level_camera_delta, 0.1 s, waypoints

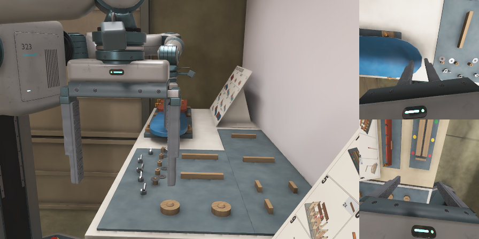R -79 184 399, 0 100 0, -100 0 3, 128. L -39 289 1071, 0 100 1, 20 1 -98, 36. Base. Camera 360, 0 24 97, 100 -2 0

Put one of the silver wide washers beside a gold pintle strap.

R500500500500500500500 L500511415499501500500 B500500500
